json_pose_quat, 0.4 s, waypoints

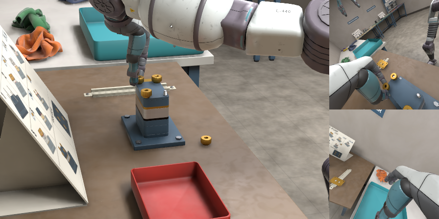R 545 -429 444, 0 0 -100, 100 0 0, 119, tips 21 -14 152, 30 130 154, 6 130 155. L 737 117 133, 0 1 -100, 29 96 1, 7, tips 19 -37 153, 25 -75 154, 9 -55 87. Camera 837 1342 585, -12 -91 -40, -99 13 1
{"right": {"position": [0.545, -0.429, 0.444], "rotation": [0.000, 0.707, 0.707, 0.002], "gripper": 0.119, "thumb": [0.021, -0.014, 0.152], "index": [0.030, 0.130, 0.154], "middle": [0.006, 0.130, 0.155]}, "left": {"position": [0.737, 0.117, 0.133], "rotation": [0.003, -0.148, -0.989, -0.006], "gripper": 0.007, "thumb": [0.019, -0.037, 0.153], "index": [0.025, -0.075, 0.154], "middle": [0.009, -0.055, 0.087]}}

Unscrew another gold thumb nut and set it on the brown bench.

{"right": {"position": [0.545, -0.429, 0.445], "rotation": [0.001, 0.707, 0.707, 0.001]}, "left": {"position": [0.736, 0.120, 0.133], "rotation": [0.000, 0.213, -0.977, -0.001], "gripper": 0.000, "thumb": [0.025, -0.052, 0.148], "index": [0.026, -0.059, 0.150], "middle": [0.009, -0.055, 0.080]}}
